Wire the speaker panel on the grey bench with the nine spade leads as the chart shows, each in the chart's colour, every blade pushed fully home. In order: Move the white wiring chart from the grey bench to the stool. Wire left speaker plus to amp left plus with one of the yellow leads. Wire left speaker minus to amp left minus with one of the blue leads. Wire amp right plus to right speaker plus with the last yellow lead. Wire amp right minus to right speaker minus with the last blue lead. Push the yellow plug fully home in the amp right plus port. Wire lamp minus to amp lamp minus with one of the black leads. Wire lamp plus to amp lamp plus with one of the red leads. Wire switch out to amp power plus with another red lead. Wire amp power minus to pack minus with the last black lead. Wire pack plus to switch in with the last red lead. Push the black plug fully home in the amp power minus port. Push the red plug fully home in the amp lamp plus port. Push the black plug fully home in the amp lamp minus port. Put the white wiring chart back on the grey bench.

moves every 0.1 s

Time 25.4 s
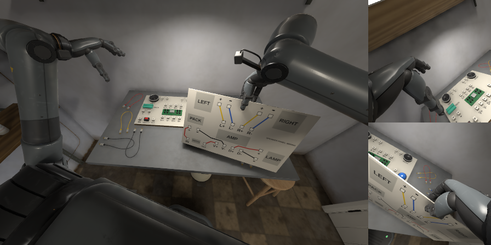C549 R553575335489595470532532589000t517542622i524555624m506556624r487556620e613545263 L433555369531589533469542415096t517513622i529394623m506393625r482393621e395595282 E520550

hold
hold
hold
B500500496
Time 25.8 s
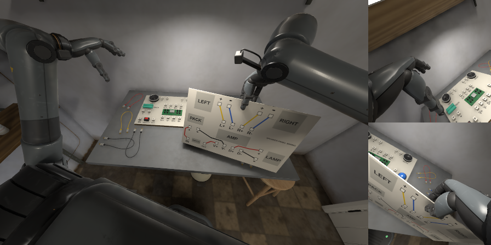C549 R553575335489595470532532589000t517542622i524555624m506556624r487556620e613545263 L433555369531589533469542415096t517513622i529394623m506393625r482393621e395595282 E520550

B500500489
B500500480
L501499500 B500500472
R502500499 L502499500 B500500464
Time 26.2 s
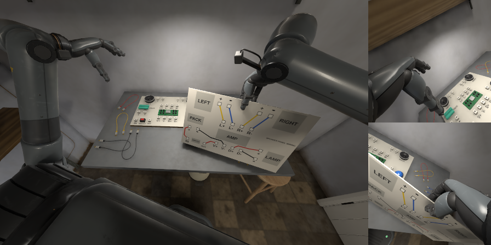C549 R553575335489595470532531589000t517542622i524555624m506556624r487556620e614545262 L433555369531589533469542415096t517513622i529394623m506393625r482393621e396595283 E520550

R502500499500501501500 B500500457
B500500451
Rr500496498 B500500445
L501500500 B500500440
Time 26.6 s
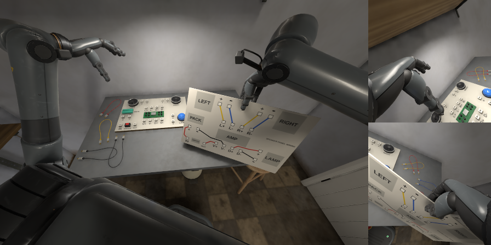C549 R554575334488595470533532589000t517542622i524555624m506556624r487556620e614545260 L433555370531589533469542415096t517513622i529394623m506393625r482393621e397595284 E520550

B500500434
B500500430
R501498499 L501499499 B500500425
B500500421
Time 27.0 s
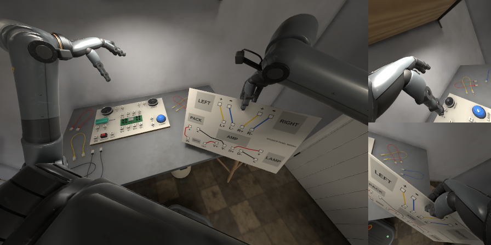C549 R554575334488595470533532589000t517542622i524555624m506556624r487556619e613545263 L433555370531589533469542415096t517513622i529394623m506393625r482393621e395595282 E520550

B500500418
B500500416
B500500416
B500500416
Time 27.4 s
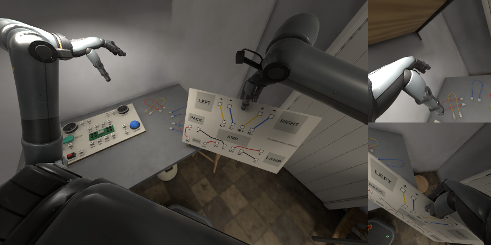C549 R554575334488595471533532589000t517542622i524555624m506556624r487556619e613545263 L433555370531589533469542415096t517513622i529394623m506393625r482393621e395595282 E520550

R500499499 B500500416
B500500417
B500500418
B500500421
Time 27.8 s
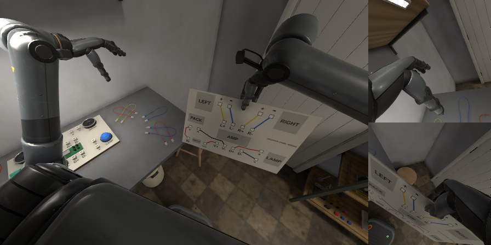C549 R554575334488595471533532589000t517542622i524555624m506556624r487556619e615545259 L433555370531589533469542415096t517513622i529394623m506393625r482393621e397595285 E520550

B500500425
B500500429
R499499500 B500500433
B500500439
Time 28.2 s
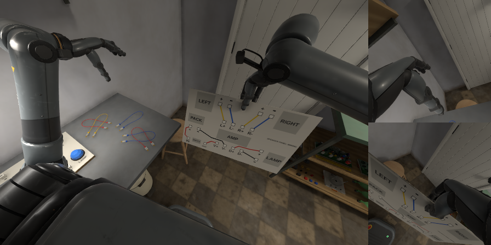C549 R554575334488595471533532589000t517542622i524555624m506555624r487555619e613545263 L433555370531589533469542415096t517513622i529394623m506393625r482393621e395594282 E520550

B500500445
L499500499 B500500451
B500500459
L498500499 B500500466
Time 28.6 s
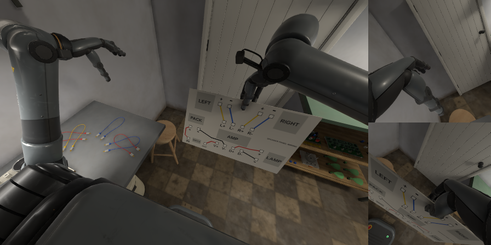C549 R554575334488595471533532589000t517542622i524555624m506555624r487555619e614545261 L433555370531589533469542415096t517513622i529394623m506393625r482393621e396595283 E520550

R498499500 B500500473
B500500481
B500500489
R499498500 L498500499 B501500496
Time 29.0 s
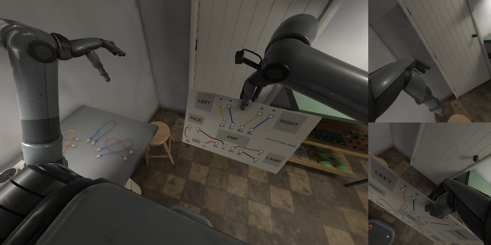C549 R553575335488595471533532589000t517542622i524555624m506555624r487555619e613545263 L433555370531589533469542415096t517513622i529394623m506393625r482393621e395595282 E520550

B506500500
R499499500 B515500501
B525500501
B535500501
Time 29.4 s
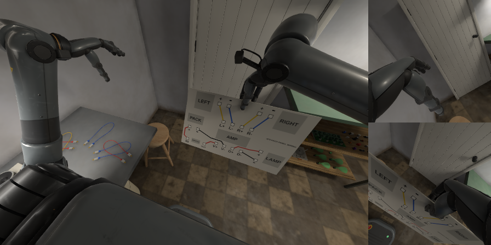C549 R553575335488595471533531589000t517542622i524555624m506555624r487555619e614545265 L432555370531589533469542415096t517513622i529394623m506393625r482393621e396595283 E520550

R502502505499500500500 B543500501
R501500503 B550500501
B556500501
R500499500 B561500502
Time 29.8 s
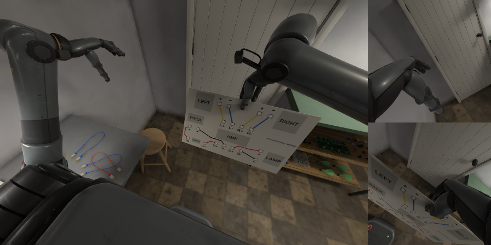C549 R553575335488595470533532589000t517542622i524555624m506555624r487555619e614545267 L432555369531589533469542415096t517513622i529394623m506393625r482393621e396595285 E520550

L501500501 B565500502
B569500502
B570500501
B569500501
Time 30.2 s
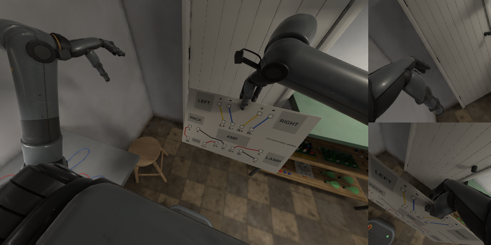C549 R553575335488595470533532589000t517542622i524555624m506555624r487555619e613545263 L433555369531589533469542415096t517513622i529394623m506393625r482393621e395595282 E520550

B567500501
B563500501
B559500501
B554500501
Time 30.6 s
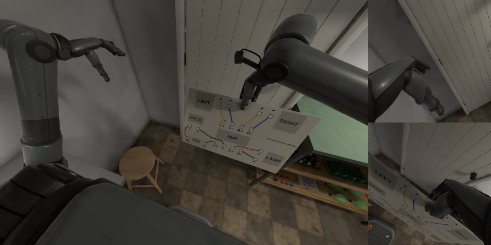C549 R553575335488595470533532589000t517542622i524555624m506555624r487555619e614545266 L433555369531589533469542415096t517513622i529394623m506393625r482393621e396595284 E520550

B546500501
B538500501
B530500501
B521500500
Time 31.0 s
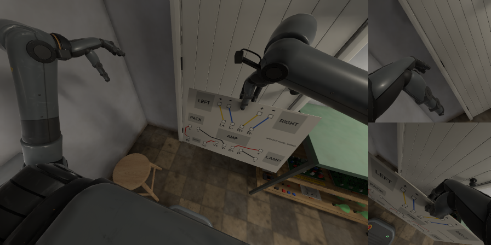C549 R553576335488595470533532589000t517542622i524555624m506555624r487555619e613545263 L432555369531590532469542415096t517513622i529394623m506393625r482393621e395595281 E520550

B511500500
B503500502
B500500509
B499500520
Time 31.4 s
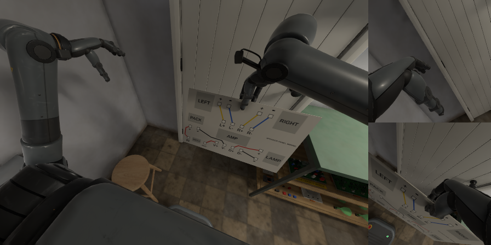C549 R553575335488595470533532589000t517542622i524555624m506555624r487555619e612545264 L432555369531589533469542415096t517513622i529394623m506393625r482393621e395595281 E520550

L498500500 B499500532
L498501501 B500500542
R498499501 B501500550
L499500499 B500500558
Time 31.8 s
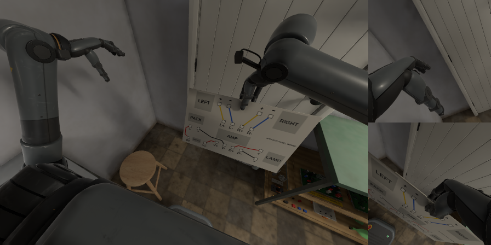C549 R553575335488595470533532589000t517542622i524555624m506555624r487555619e613545263 L432555369531589533469542415096t517513622i529394623m506393625r482393621e395595282 E520550

R499499499500499500500 B500500564
R499498499 L498499498 B500500571
B500500576
B500500579
